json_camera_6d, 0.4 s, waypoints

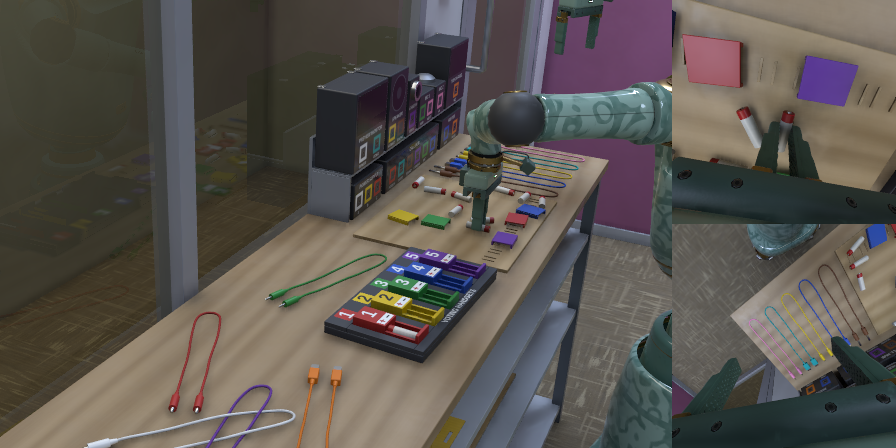R 556 -414 2106, -4 92 40, -76 23 -61, 110. L 292 -3 1850, -3 92 40, -44 35 -83, 13. Base. Camera 1555, 4 -91 -40
{"right": {"position": [0.556, -0.414, 2.106], "rotation": [0.651, 0.327, -0.686, -0.758, 0.232, -0.609], "gripper": 0.110}, "left": {"position": [0.292, -0.003, 1.850], "rotation": [0.897, 0.204, -0.391, -0.440, 0.346, -0.829], "gripper": 0.013}, "base": [0.000, 0.000, 0.000]}

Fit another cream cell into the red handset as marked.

{"right": {"position": [0.556, -0.414, 2.106], "rotation": [0.651, 0.327, -0.686, -0.758, 0.232, -0.609], "gripper": 0.110}, "left": {"position": [0.292, -0.019, 1.843], "rotation": [0.897, 0.205, -0.391, -0.440, 0.346, -0.828], "gripper": 0.008}, "base": [0.000, 0.000, 0.000]}
